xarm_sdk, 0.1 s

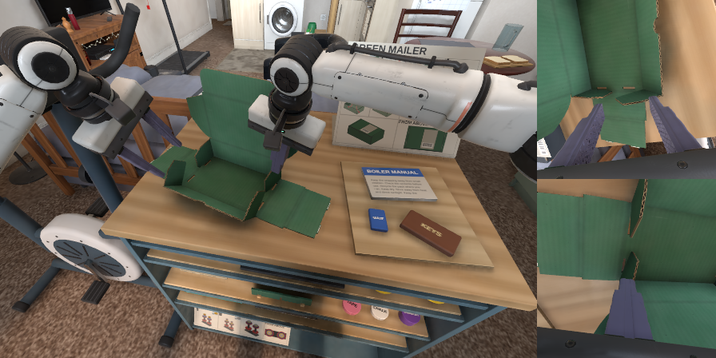R 571 24 69, 30 10 -95, 35 92 20, 0. L 546 269 100, 40 -19 -90, -85 30 -44, 67. Base. Head 5 44. Camera 150 7 432, 72 6 -69, 9 -100 0
right.set_servo_cartesian([570.7, 24.1, 69.5, 168.0, 13.7, 156.3])
right.set_gripper_position(0)
left.set_servo_cartesian([545.8, 268.6, 99.7, -153.9, -2.0, -110.8])
left.set_gripper_position(442)
base.move(0.0, 0.0, 0.0)
head.move(5.1, 43.9)

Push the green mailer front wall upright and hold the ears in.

right.set_servo_cartesian([572.0, 22.0, 61.5, 168.8, 13.7, 156.3])
left.set_servo_cartesian([547.0, 268.2, 98.8, -154.0, -2.0, -110.8])
